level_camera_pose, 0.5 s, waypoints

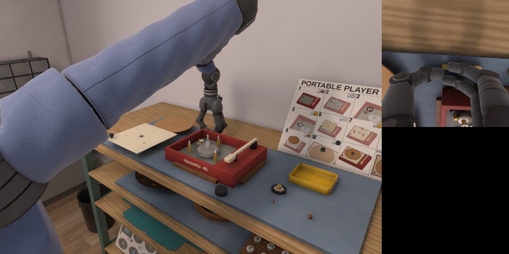R 73 486 1079, -1 100 0, 75 1 -66, 0, tips 0 -15 160, 15 12 162, -15 3 158. Base. Camera 506, -1 39 92, 100 3 0
R518621520499600500575501434000t500500500i500500500m500500500 B500500500

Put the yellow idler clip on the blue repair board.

R518621520499600500575501434017t500493499i500508499m500514501
